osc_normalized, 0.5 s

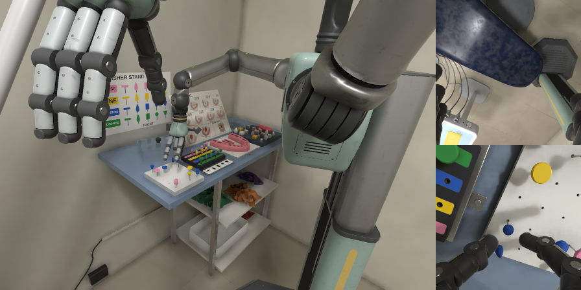R 530 -173 83, -3 10 -99, -8 99 10, 21, tips 0 -20 145, 23 102 130, 0 19 147, -23 102 129. L 319 461 457, 0 0 -100, 0 -100 0, 126, tips 0 76 145, 23 -74 147, 0 -74 147, -23 -74 147. Base. Camera 164 676 520, 21 -90 -39, -97 -25 7

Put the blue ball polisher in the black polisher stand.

[-0.002, 0.011, 0.001, 0.000, 0.000, 0.000, 0.66, 0.000, 0.000, 0.000, 0.000, 0.000, 0.000, 0.000, 0.000, 0.000, 0.000, 0.000, 0.000, 0.000, -0.002, 0.001, 0.000, 0.000, 0.000, -1.00, 0.000, 0.000, 0.000, 0.000, 0.000, 0.000, 0.000, 0.000, 0.000, 0.000, 0.000, 0.000, 0.000, 0.000, 0.000]
